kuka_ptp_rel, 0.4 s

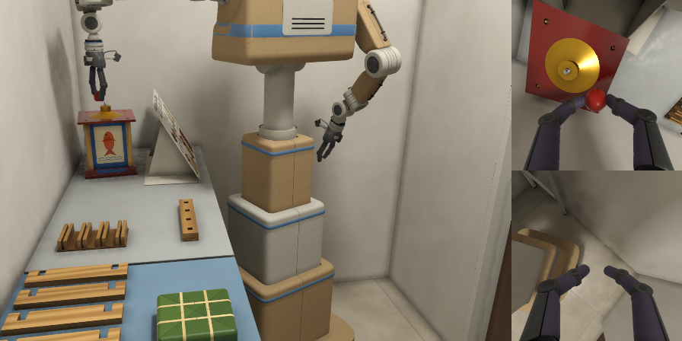R joints -44 3 10 95 -11 -26 78, 122 -333 791, 41 -1 -91, 25 -96 12, 21, tips 0 -19 146, 0 19 147. L joints 81 55 -88 74 -84 -3 114, 403 460 1066, -1 -1 -100, -100 -9 1, 24, tips 0 19 146, 0 -21 146. Torso joints 710. Base. Camera -1170 936 1341, 77 -55 -32, -58 -81 2

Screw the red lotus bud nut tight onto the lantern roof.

R: PTP_REL {A1 -0.64, A2 -0.06, A3 0.08, A4 1.21, A5 -0.11, A6 -0.51, A7 0.16}
R: GRIP(20.9)
L: PTP_REL {A1 9.24, A2 -10.95, A3 -14.47, A4 -10.67, A5 4.22, A6 9.44, A7 1.45}
L: GRIP(9.3)
SET_torso({t1 -3.8})
